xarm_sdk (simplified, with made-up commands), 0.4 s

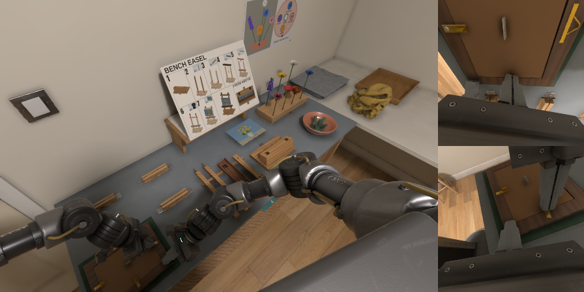R 364 56 32, -10 75 -66, 99 13 0, 0. L 435 101 35, 2 -31 -95, 100 7 0, 1. Base. Camera 123 -31 784, 63 -26 -73, -38 -93 0
right.set_servo_cartesian([363.7, 56.1, 31.6, -179.9, -48.8, 97.5])
right.set_gripper_position(0)
left.set_servo_cartesian([435.0, 100.6, 34.6, 179.8, 17.8, 93.9])
left.set_gripper_position(9)
base.move(0.0, 0.0, 0.0)

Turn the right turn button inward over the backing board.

right.set_servo_cartesian([363.6, 54.5, 25.6, -179.6, -47.8, 97.3])
left.set_servo_cartesian([429.8, 100.9, 33.5, 180.4, 17.6, 108.8])
left.set_gripper_position(171)
